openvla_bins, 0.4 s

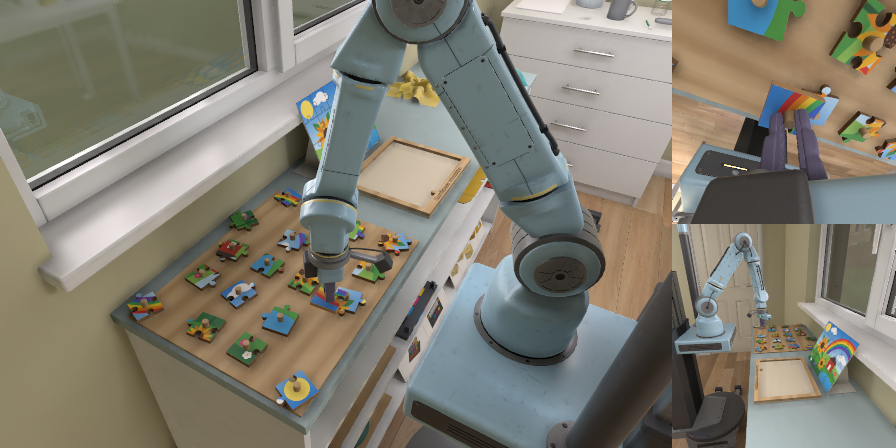R -12 124 842, -1 77 64, -13 -63 76, 10. Base. Camera 1504, 0 -77 -63

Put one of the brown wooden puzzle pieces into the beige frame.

152 74 189 128 172 162 25 128 128 128
